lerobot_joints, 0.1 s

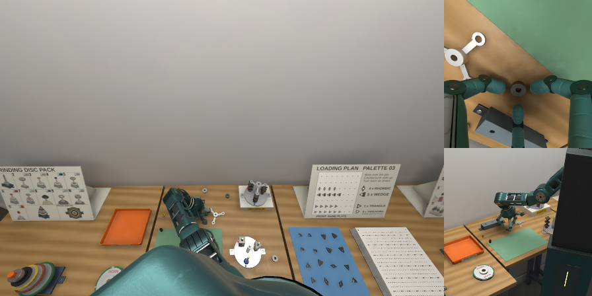R joints -83 29 48 -36 -95 -64, 198 405 864, 0 0 -100, -86 51 0, 42, tips 0 -30 136, 25 14 136, -25 15 136. Torso joints 833. Base. Head 50 46. Camera 82 61 1729, 45 53 -72, 76 -65 0
{"j1.pos": -82.7, "j2.pos": 29.3, "j3.pos": 47.8, "j4.pos": -36.4, "j5.pos": -94.6, "j6.pos": -63.7, "grip.pos": 28, "thumb_x.pos": 0.0, "thumb_y.pos": -29.7, "thumb_z.pos": 136.1, "index_x.pos": 25.1, "index_y.pos": 14.5, "index_z.pos": 136.1, "middle_x.pos": -25.2, "middle_y.pos": 14.5, "middle_z.pos": 136.3, "t1.pos": 833.0, "forward.pos": 0.0, "left.pos": 0.0, "turn_left.pos": 0.0, "pan.pos": 49.8, "tilt.pos": 46.0}

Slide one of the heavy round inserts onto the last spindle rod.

{"j1.pos": -82.6, "j2.pos": 30.7, "j3.pos": 42.1, "j4.pos": -36.3, "j5.pos": -91.1, "j6.pos": -61.3, "grip.pos": 23, "thumb_x.pos": 0.0, "thumb_y.pos": -23.7, "thumb_z.pos": 136.1, "index_x.pos": 21.1, "index_y.pos": 12.5, "index_z.pos": 136.1, "middle_x.pos": -21.2, "middle_y.pos": 12.5, "middle_z.pos": 136.3, "t1.pos": 833.0, "forward.pos": 0.0, "left.pos": 0.0, "turn_left.pos": 0.0, "pan.pos": 49.7, "tilt.pos": 46.0}
